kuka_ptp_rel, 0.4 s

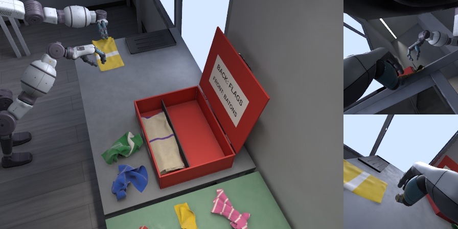R joints 51 35 -22 119 9 -67 36, 781 -221 106, 43 0 -90, 90 1 43, 24, tips 21 36 153, 30 80 155, 6 80 155. L joints 82 13 -18 22 120 -98 -105, 862 107 16, 0 -89 -47, 0 47 -89, 11, tips 22 -45 151, 30 -75 153, 6 -77 154. Torso joints 407. Base. Camera 756 -1591 1254, 20 59 -78, 95 -32 0

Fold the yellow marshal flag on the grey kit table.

R: GRIP(23.7)
L: PTP_REL {A1 0.53, A2 -0.15, A3 -0.05, A4 -1.56, A5 -0.18, A6 -0.54, A7 -0.87}
L: GRIP(13.5)
L: SET_thumb({thumb_x -0.3, thumb_y 4.1, thumb_z 2.0})
L: SET_index({index_x 0.1, index_y 0.4, index_z 0.7})
L: SET_middle({middle_x 0.0, middle_y 1.9, middle_z 0.8})
